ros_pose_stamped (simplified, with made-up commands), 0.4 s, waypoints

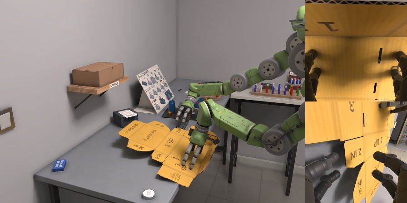R 624 -187 923, 10 81 -57, -15 58 80, 59, tips 18 -37 147, 18 37 146, -18 37 146, -18 -38 147. L 485 64 876, 25 0 -97, 0 100 0, 126, tips 19 75 147, 18 -74 146, -18 -73 147, -18 74 147. Base. Camera 193 1173 1525, 38 -87 -31, -92 -40 -2
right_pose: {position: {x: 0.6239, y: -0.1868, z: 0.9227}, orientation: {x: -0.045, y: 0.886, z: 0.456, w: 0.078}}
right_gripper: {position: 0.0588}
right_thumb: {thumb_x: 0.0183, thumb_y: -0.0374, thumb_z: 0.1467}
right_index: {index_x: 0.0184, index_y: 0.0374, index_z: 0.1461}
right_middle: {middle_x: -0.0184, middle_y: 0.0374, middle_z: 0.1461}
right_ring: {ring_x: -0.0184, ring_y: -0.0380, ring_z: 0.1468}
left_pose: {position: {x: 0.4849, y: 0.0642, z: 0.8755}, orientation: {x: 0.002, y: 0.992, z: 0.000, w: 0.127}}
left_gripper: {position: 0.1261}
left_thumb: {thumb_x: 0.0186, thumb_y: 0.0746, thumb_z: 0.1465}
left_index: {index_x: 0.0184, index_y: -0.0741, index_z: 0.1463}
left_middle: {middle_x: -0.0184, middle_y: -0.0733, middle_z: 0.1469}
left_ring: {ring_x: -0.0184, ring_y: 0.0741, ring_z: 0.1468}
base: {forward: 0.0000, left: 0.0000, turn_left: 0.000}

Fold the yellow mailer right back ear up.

right_pose: {position: {x: 0.6263, y: -0.1884, z: 0.9112}, orientation: {x: -0.056, y: 0.885, z: 0.449, w: 0.108}}
right_gripper: {position: 0.0596}
right_thumb: {thumb_x: 0.0181, thumb_y: -0.0380, thumb_z: 0.1467}
right_index: {index_x: 0.0184, index_y: 0.0367, index_z: 0.1465}
right_middle: {middle_x: -0.0184, middle_y: 0.0367, middle_z: 0.1465}
right_ring: {ring_x: -0.0184, ring_y: -0.0378, ring_z: 0.1469}
left_pose: {position: {x: 0.4825, y: 0.0654, z: 0.8609}, orientation: {x: 0.002, y: 0.993, z: 0.000, w: 0.121}}
left_gripper: {position: 0.1175}
left_thumb: {thumb_x: 0.0187, thumb_y: 0.0673, thumb_z: 0.1490}
left_index: {index_x: 0.0184, index_y: -0.0703, index_z: 0.1483}
left_middle: {middle_x: -0.0184, middle_y: -0.0722, middle_z: 0.1480}
left_ring: {ring_x: -0.0184, ring_y: 0.0710, ring_z: 0.1485}
base: {forward: 0.0001, left: 0.0000, turn_left: 0.000}
